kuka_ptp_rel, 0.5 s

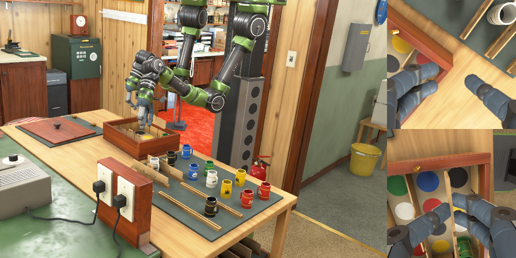R joints -23 10 116 -9 -93 -166, 497 -58 153, -11 0 -99, -99 -10 11, 0, tips 0 -7 144, 12 6 146, -12 7 146. L joints -6 19 104 -28 -93 -143, 601 220 169, 0 0 -100, 76 64 0, 29, tips 0 24 146, 12 -23 147, -12 -23 147. Torso joints 693. Base. Camera 1301 1477 675, -57 -75 -34, -81 58 9

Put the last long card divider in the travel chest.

R: PTP_REL {A1 0.22, A2 -0.30, A3 -3.15, A4 0.86, A5 2.65, A6 0.70}
L: GRIP(29.5)
